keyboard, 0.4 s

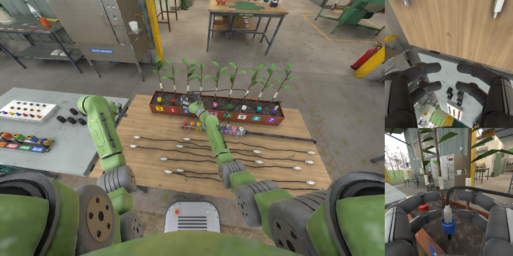R -40 566 649, -56 -6 82, 82 4 57, 24, tips 18 -20 130, 18 20 131, -18 20 131, -18 -20 131. L -440 565 482, -24 83 51, -20 47 -86, 24, tips 18 20 131, 18 -20 130, -18 -20 131, -18 20 131. Base. Head 0 55. Camera 1522, 0 82 57, 100 0 0

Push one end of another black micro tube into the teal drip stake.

R> d10 r3 s13 x1 L> d4 r1 w2 e1 x1
